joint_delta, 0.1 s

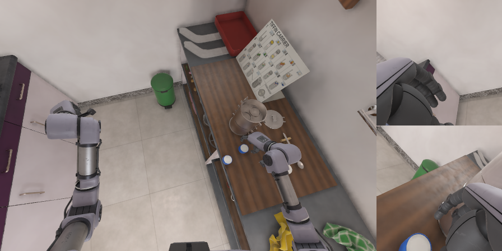R joints -17 28 117 37 -62 -18, 387 -330 97, 0 0 -100, 88 47 0, 40, tips 15 9 124, 24 85 126, 5 43 74, -11 40 66, -27 37 59. L joints 8 23 116 -13 -87 44, 499 459 294, 18 18 -97, -71 -66 -25, 32, tips 16 -23 125, 23 -71 125, 5 -70 125, -13 -71 122, -33 -72 109. Torso joints 569. Base. Camera 216 -2 856, 36 -1 -93, -3 -100 0

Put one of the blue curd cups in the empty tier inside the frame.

R499500501500501500501t500500500i500500500m500500499r500500500l500500500 L500500500500500500501t500500500i500499500m500500500r500501500l500500500 B501498504
